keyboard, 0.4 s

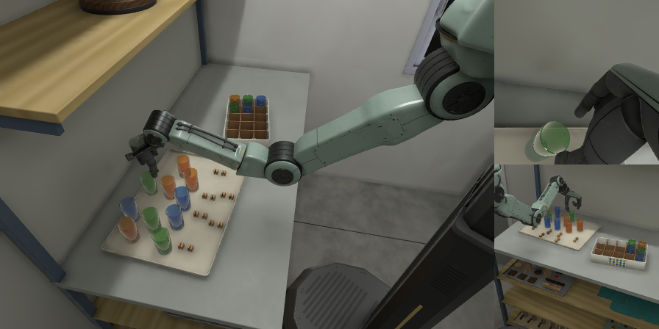R -324 702 716, -1 100 2, -69 -2 73, 37, tips 20 17 149, 19 94 150, 8 53 89, -13 48 80. Base. Camera 817, 1 69 72, 100 -1 0

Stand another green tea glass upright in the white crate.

> a8 f1 s10 x1
